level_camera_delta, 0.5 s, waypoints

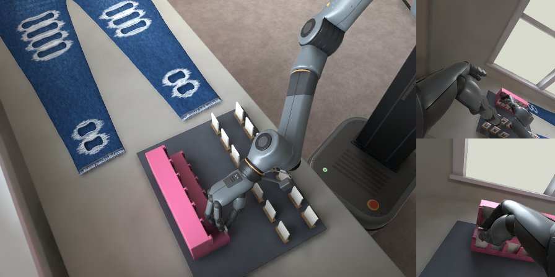R 6 849 257, -12 85 -51, -93 -28 -25, 3, tips 16 36 124, 24 55 126, 6 56 125, -13 42 57. L 392 548 209, -78 47 42, 48 0 88, 96, tips 17 13 122, 29 -106 124, 6 -107 125, -18 -107 121. Camera 946, -3 86 51, 100 4 0

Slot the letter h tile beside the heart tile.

R501505500496504508515t500493500i501509499m500508500r500498507 L500500500
